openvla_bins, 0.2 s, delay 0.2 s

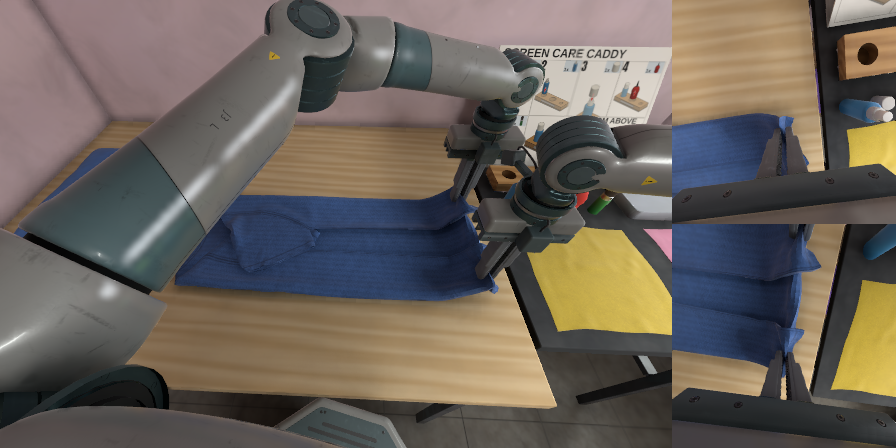R 280 86 531, 0 65 76, 100 3 -3, 8. L 283 -67 659, 0 64 77, 100 3 -3, 8. Base. Head 15 50. Camera 528, 0 -64 -77

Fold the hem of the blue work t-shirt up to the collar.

118 117 115 128 130 126 12 118 116 115 127 130 127 13 128 128 128 128 128
